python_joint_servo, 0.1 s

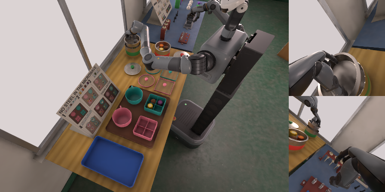R joints -16 52 35 130 75 -72 -8, 469 -419 236, 24 8 -97, 91 34 25, 26, tips 17 17 123, 26 76 125, 6 43 74, -13 41 66. L joints 64 31 -55 71 44 -64 42, 752 72 156, 1 0 -100, -99 16 -1, 58, tips 16 6 123, 28 -94 126, 6 -43 75, -13 -40 67. Torso joints 627. Base. Camera -109 882 1026, 37 -42 -83, -76 -66 -1
right.servo_j([-0.277, 0.914, 0.605, 2.262, 1.315, -1.254, -0.136])
right.gripper.move(0.026)
right.move_thumb(0.017, 0.017, 0.123)
right.move_index(0.026, 0.076, 0.125)
right.move_middle(0.006, 0.043, 0.074)
right.move_ring(-0.013, 0.041, 0.066)
left.servo_j([1.124, 0.541, -0.953, 1.243, 0.760, -1.125, 0.737])
left.gripper.move(0.058)
left.move_thumb(0.016, 0.006, 0.123)
left.move_index(0.028, -0.094, 0.126)
left.move_middle(0.006, -0.043, 0.075)
left.move_ring(-0.013, -0.040, 0.067)
torso.move(0.627)
base.move(0.000, 0.000, 0.000)

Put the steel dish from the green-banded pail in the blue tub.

right.servo_j([-0.278, 0.915, 0.604, 2.265, 1.313, -1.254, -0.133])
right.move_ring(-0.013, 0.041, 0.067)
left.servo_j([1.067, 0.671, -0.902, 1.459, 0.750, -1.240, 0.828])
left.gripper.move(0.080)
left.move_thumb(0.015, 0.021, 0.118)
left.move_index(0.029, -0.107, 0.122)
left.move_ring(-0.013, -0.041, 0.066)
